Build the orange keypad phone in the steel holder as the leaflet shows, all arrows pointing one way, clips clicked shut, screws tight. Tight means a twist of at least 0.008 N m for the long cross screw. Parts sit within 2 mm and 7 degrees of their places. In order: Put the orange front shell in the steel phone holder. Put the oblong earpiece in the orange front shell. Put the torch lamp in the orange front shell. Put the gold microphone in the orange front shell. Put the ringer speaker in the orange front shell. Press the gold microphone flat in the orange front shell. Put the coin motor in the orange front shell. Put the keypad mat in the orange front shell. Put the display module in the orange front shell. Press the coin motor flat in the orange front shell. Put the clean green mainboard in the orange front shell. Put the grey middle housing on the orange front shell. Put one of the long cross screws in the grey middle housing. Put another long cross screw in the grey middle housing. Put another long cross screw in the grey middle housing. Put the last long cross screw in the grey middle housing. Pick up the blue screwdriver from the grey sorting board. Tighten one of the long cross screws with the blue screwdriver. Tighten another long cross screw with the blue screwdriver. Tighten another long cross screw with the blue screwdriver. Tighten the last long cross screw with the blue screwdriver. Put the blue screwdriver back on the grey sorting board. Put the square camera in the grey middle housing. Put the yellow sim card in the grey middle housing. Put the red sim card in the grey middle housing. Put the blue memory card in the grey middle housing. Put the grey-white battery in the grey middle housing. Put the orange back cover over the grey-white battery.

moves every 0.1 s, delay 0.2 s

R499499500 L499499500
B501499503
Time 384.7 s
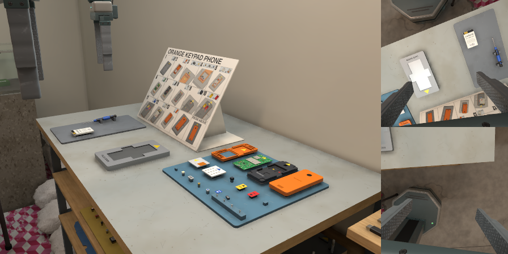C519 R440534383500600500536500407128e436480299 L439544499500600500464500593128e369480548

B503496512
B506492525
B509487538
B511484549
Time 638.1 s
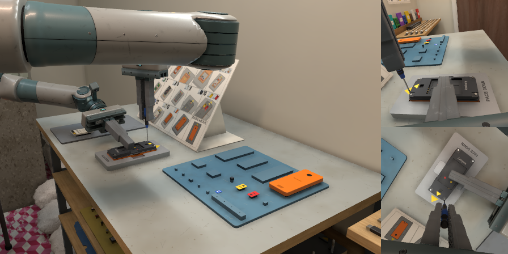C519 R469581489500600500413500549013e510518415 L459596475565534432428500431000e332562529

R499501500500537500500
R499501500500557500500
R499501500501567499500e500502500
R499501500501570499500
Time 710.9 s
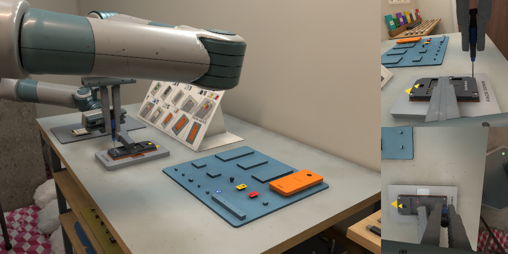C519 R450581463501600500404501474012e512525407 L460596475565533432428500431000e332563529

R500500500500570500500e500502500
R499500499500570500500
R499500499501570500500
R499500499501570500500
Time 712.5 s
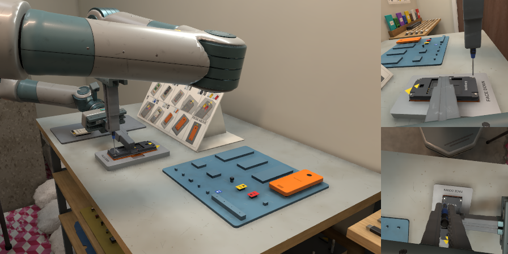C519 R450579463500600500439500579012e512526407 L460596475565533432428500431000e332563529

R498499500500430499500
R497499500500430500500
R498499500500430500500e500499500
R498499499500431500500
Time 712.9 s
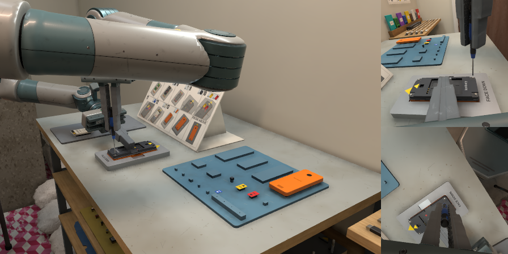C519 R450580463501600500400501496012e512526408 L460596475565533432428500431000e332563529

R498499499500431500500
R498499499500430500500e500498500
R498499499499430500500
R498499499499430499500
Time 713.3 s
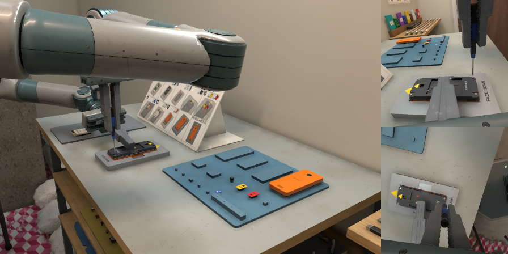C519 R450580463500600501437501422012e512525407 L460596475565533432428500431000e332563529

R498499499500430499500
R499499499500430500500e499498501
R499499498500430500500
R499499498499431500500
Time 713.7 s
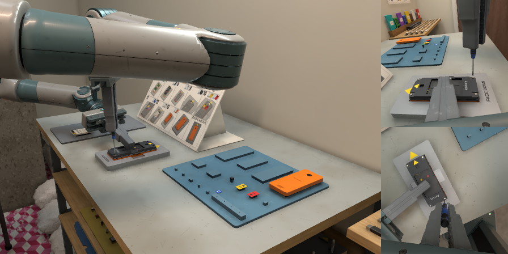C519 R450580463500600501517500401012e512525408 L460596475565533432428500431000e332563529

R499499498500431499500
R500499499500430499500e499498501
R500499499500430499500
R500499499499430500500
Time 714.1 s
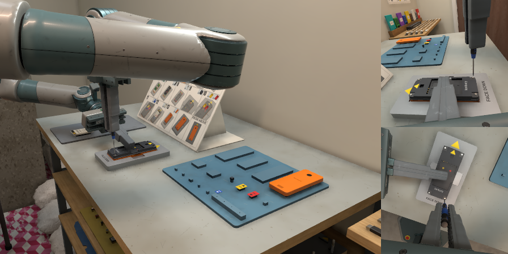C519 R450580463500600501585500447012e512524407 L460596475565533432428500431000e332563529

R500499500499430500500
R500501500500430500500e500499499
R499503500500441499500
R499504500500480499500
